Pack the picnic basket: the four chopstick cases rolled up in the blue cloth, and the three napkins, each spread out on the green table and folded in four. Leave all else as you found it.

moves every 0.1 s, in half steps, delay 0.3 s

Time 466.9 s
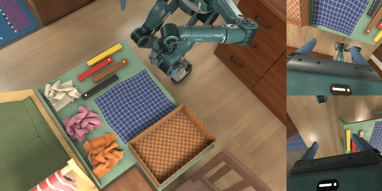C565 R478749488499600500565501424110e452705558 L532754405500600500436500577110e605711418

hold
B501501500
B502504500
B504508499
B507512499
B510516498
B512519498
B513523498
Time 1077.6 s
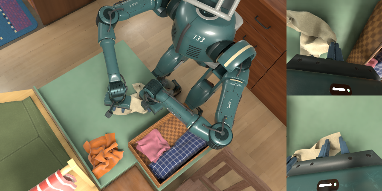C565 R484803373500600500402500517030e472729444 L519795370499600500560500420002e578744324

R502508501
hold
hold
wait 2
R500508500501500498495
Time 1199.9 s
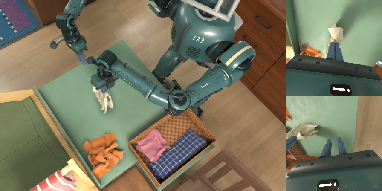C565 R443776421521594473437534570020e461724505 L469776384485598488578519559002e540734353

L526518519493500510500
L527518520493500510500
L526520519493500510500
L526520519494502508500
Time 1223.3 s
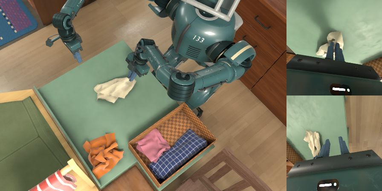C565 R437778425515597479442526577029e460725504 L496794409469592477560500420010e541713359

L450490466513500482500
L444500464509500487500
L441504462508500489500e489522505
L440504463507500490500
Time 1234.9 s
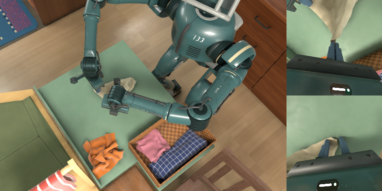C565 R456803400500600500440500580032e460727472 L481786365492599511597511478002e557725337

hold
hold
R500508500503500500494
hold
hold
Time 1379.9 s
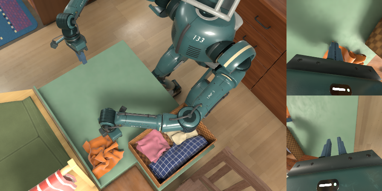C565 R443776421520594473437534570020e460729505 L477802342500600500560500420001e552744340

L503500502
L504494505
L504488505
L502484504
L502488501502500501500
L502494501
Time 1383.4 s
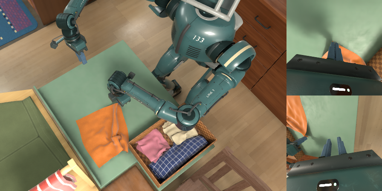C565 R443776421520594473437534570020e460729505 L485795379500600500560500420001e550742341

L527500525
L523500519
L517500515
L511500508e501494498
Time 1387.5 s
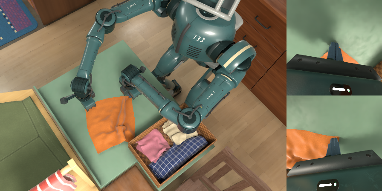C565 R448802376499600499440500580000e469737447 L497802390500600500560500420001e552747340

hold
R499508502 L499506504
R497508508501496498500 L495506514500498500500
R496506512 L490506520500496500500
R495506514500496500500 L489506522501494498500
R493506512500494500500 L491504523501494498500
R492506514 L491504523500494500500
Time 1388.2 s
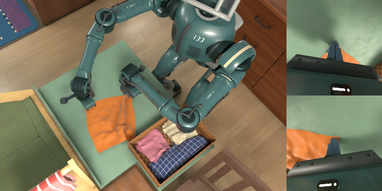C565 R448802376500600500439500579000e469737447 L496802392499600500561500421001e552747341

R494506515502496501500 L488506523500496500500
R495506514502494501500 L488506523500496500500
R493506512 L489504525501496498500
R492506514501496498500 L491506523501494498500
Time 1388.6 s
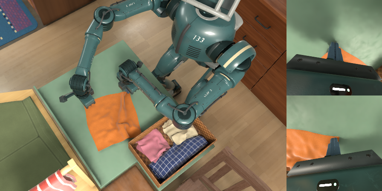C565 R446802379500600499436500577000e468736450 L494802397500600500564500423001e548747344

R494504515501494498500 L489506522500494500500
R495506514500494500500 L489504522500496500500
R493506512500496500500 L491504523500496500500
R493504512500496500500 L489506525500496500500
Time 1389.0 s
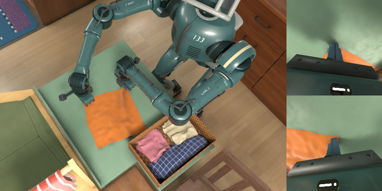C565 R445802381500600500433500574000e466736452 L491802401500600500567500426001e545747348

R495506514502496501500 L488506523501494498500
R494506515502496501500 L489506522501494498500
R492506514501494498500 L491504523500496500500
R492506514501494498500 L489506525502496501500
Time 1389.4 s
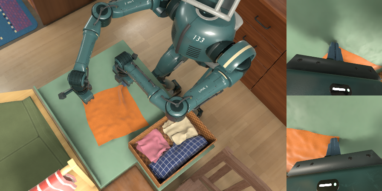C565 R444802384500600499431500572000e465736455 L489802406500600499569500428001e542748352

R495504514 L489506525502496501500
R495506514502496501500 L488504523500494500500
R492506514500494500500 L488504523501494498500
R492506514500494500500 L488506523501496498500
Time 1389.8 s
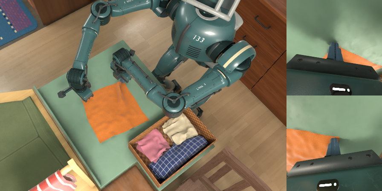C565 R443802386500600500428500570000e464736457 L487802411500600500572500430001e539748356

R495504514500496500500 L491504523500496500500
R494506515503496500500 L491504523500494500500
R492506514503496500500 L488504523
R495504514500496500500 L488504523502496501500
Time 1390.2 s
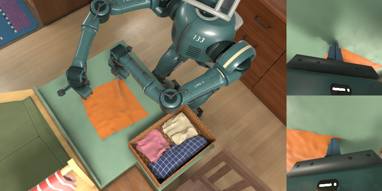C565 R442802388499600499426500567000e463735460 L484802415500600500574500433001e536748361

R495506514500494500500 L488506523502494501500
R495506514 L489504525500494500500
R493506512501496498500 L491504523500496500500
R492504514501494498500 L488504523500496500500
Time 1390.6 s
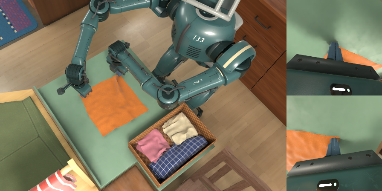C565 R441802391499600499424500565000e462735462 L482802420500600500576500435001e534748365

R494506515 L488504523500494500500
R495506514502496501500 L488504523
R495506514502494501500 L489504522502496501500
R495504514 L489504522503494500500
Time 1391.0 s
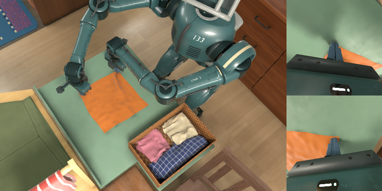C565 R440802393500600500421500561000e462735464 L480802425500600499579500438001e532748370

R493504512500496500500 L491504518
R497504508500498500500
hold
hold
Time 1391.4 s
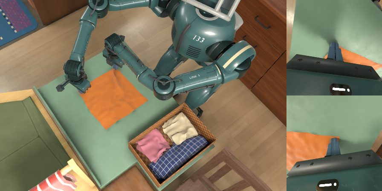C565 R439802396499600500419500559000e461735466 L478802429500600500581500441001e531748375

L500500500
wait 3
L499502502500500500510
L499502502500500500509
hold
L498498499499500502500
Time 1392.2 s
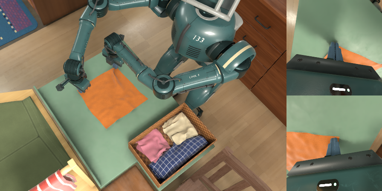C565 R438802396499600500419500559000e461735467 L478802430500600500581500441001e530748376

L498496499499500502503
hold
hold
hold
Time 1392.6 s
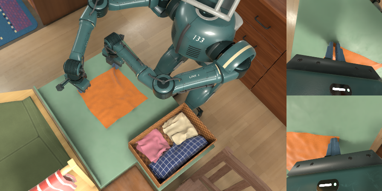C565 R438802396499600500419500559000e461735467 L477802430500600500581500441009e530748377

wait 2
L500498500
L500496500
L502492501
L502488501500500500503
L503486500
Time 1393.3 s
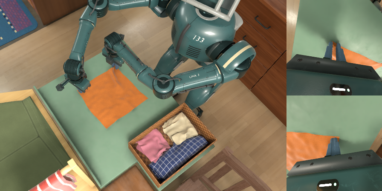C565 R438802396499600500419500559000e461735467 L477802430499600500581500441012e530748376

L501486498500500500503
L500490500
L499494502
hold
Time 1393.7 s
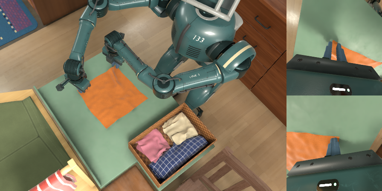C565 R438802396499600500419500558000e461735467 L478799430499600500581500441015e530747376

L500500500
hold
hold
R500502500 L502498494500496500500
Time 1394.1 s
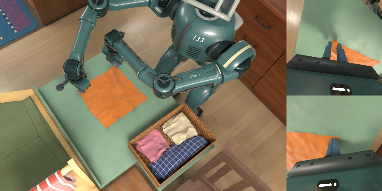C565 R438802396499600500419500558000e461735467 L478798430499600500581500441018e530746376

R499498502 L505494486501492498500
R499490502501498498500 L510488473501486498500
R500482503 L517484460498478499503
R502476501501496498500 L521480451498472499500
R500476503500494500510 L521480448500470500506
R500476503500492500507 L520484443500468500500
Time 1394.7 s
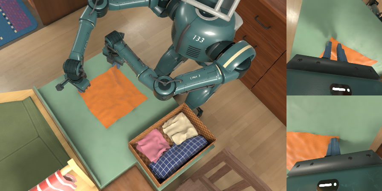C565 R438802397500600500419500558000e461734467 L479796427500600500584500446018e531746373

R502480504500490500508 L520490443500468497500
R504482508500482500500 L517494443500468497500e523492455
R508484513500476500507 L514496443500470500505e524494458
R511486515501472498500 L512496449500472500500
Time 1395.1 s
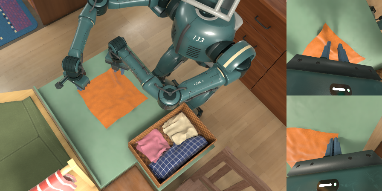C565 R438797397500600500416500555004e460732468 L484792416499600500594500466024e535745362

R514488515501468498510 L510498455500474500500
R513492517500468500500 L508500459500478500500
R513492517500468500504 L507498460498478499504
R515494516498468499500 L508498462500478497500
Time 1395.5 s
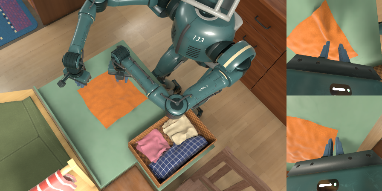C565 R440793400500600501408500540011e460730471 L487791404500600500599500489029e541745352

R517496515498468499503 L507500463501480498500
R517498515500468500500 L506500462500478500500
R519498514500468500504 L504500461500476500503
R519498514501470498500 L506500462500476500500
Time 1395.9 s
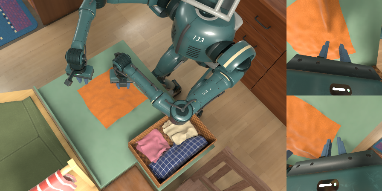C565 R443791403500600500401500516019e459729476 L489791395500600500600500506033e545745347

R519500514501468498504 L506502462500476500500
R521502513500468500500 L506502462498476499500
R519502514500468500504 L504504464498476499504
R522502514500468500500 L503504465500476500500
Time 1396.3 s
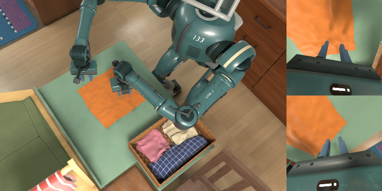C565 R447791407500600500400500492026e459729480 L490791387500600500597500523036e550746342

R522504514500470500503 L505506466500478500500
R522506514500468500500 L505506466500476500500
R523506512501468498504 L502506470500478500503
R523506512501472498500e501494513 L500506473500480500500
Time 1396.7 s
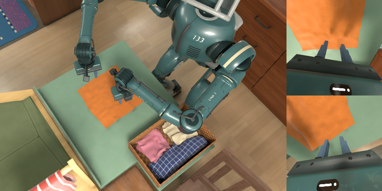C565 R451791410500600500405500468034e458729484 L491791379500600500591500540040e554746339

R519506511500476500503 L501506478500482500500
R512504507498484499500 L502504484500488500500
R509504504500490500500 L500502490498494499500
hold
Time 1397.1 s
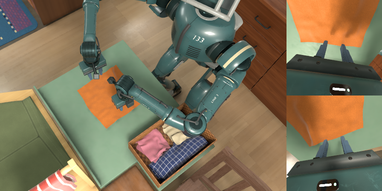C565 R456792412500600501415501447041e458729487 L492793372500600500583500555043e557747336

L500500500500498500500
hold
L500500500
R500502500
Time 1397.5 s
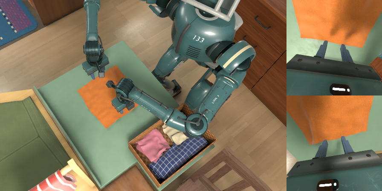C565 R459793414500600500420500440044e458729488 L492793370501600500580500560043e558747335

R500504500 L500502500
R500510500 L500508500e501496498
R500516503 L502516501
R500524503 L502522501
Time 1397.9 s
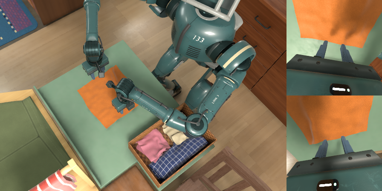C565 R458793414500600500420500440044e458729488 L492793370500600500579500561043e558747335

R500526503 L502526504
R500526503 L503526502499502502500
R500518503 L502518501
R499512502 L500512500500500500500
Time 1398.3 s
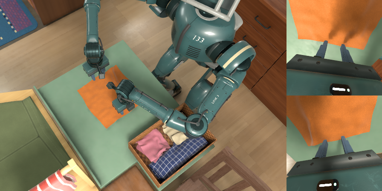C565 R459797414500600501420500440044e458731488 L493797370500600500579500561043e558748335

hold
hold
hold
R500502500 L502502501
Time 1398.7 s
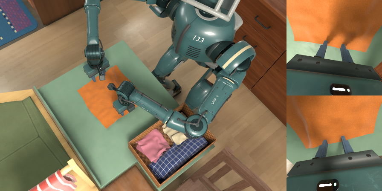C565 R459801414500600501420500440044e458733488 L493800370500600500580500560043e559750335

R500508500 L502510501
R500514500 L500516500
R500516500 L500516500
R500516500 L500516500
R500518500 L500518500
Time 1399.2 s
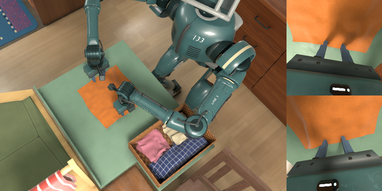C565 R458802414500600500420500440044e458733488 L493802370500600500580500560043e559751335

hold
R500514500 L500514500
R500512500
L500512500
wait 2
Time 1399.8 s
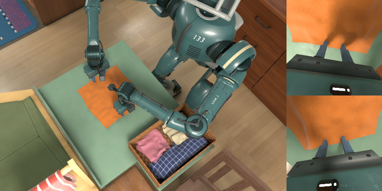C565 R458803414500600500420500440044e458734488 L493802370500600499580501560043e559751335

R500510500500500497496 L500512500501500498497
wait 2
R502510501 L502510501
R502510501501498498497
hold
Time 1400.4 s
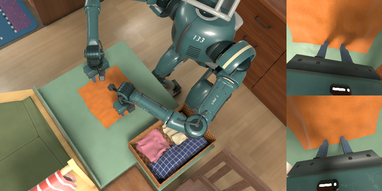C565 R458803414500600500420500440041e458734488 L493802370500600500580500560040e559751335

R502510501501500498497 L500512500501500498496
hold
hold
R502512501
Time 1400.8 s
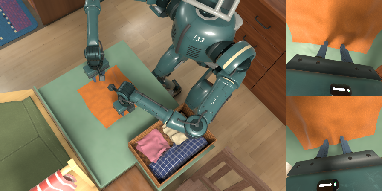C565 R458803414500600500420500439038e458734488 L493802370500600499580501560040e559751335

R502512501501500498497 L502512501501500498496
hold
hold
R502510501
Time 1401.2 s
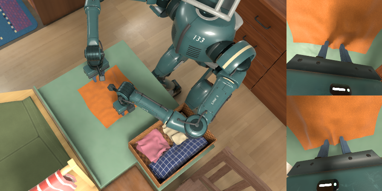C565 R458803414500600500420500440032e458734488 L493802370500600500580501560033e559751335

R502510501501500498496 L503512500501500498496
hold
R500510503501500498497 L501512498501500498497
L501512498501500498490
R500512503501500498497 L503512500500500500497
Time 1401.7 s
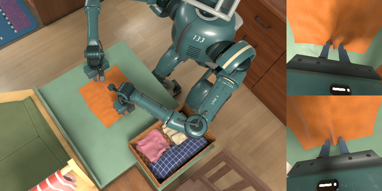C565 R458803414500600500420500440029e458734488 L493802370499600500580501560029e559751335

L502512501500500500505
L500512500500500497500
hold
R502510501501500498497 L500512500501500498496
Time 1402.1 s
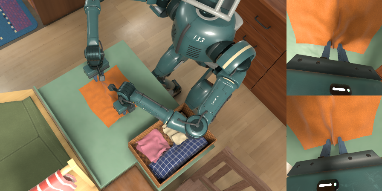C565 R458803414500600500420500440023e458734488 L493802370499600500580501560024e559751335

hold
R502512501501500498497
hold
hold
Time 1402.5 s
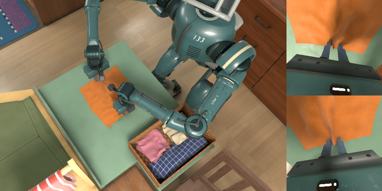C565 R458803414500600500420500440021e458734488 L493802370500600500580500560024e559751335

R500510503
R500510503501500498497 L503512500500500500496
R500512503500500500496
hold
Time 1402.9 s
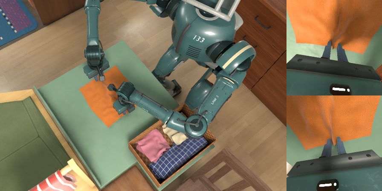C565 R458803414500600500420500440018e458734488 L493802370500600500580500560020e559751335

hold
R500510500503500500497 L501512498501500498496
hold
hold
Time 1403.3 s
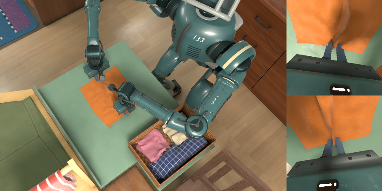C565 R458803414500600499420499440014e458734488 L493802370499600500580501560016e559751335

hold
R500512503501500498497 L501512498500500497496
hold
R499510502
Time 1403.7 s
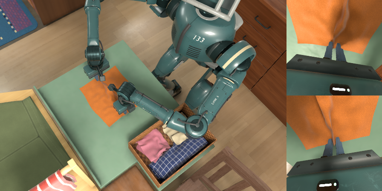C565 R458803414500600500420500440012e458734488 L493802370499600500580501560013e559751335

hold
R502512501500500500497 L500512500500500500497
hold
R499510502501500498504 L502512501501500498505
R498502499500500500500 L498502499500500500500
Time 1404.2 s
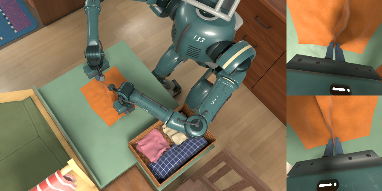C565 R458803414500600500420500440008e458734488 L493802370500600500580500560008e559751335

hold
hold
hold
L500502500
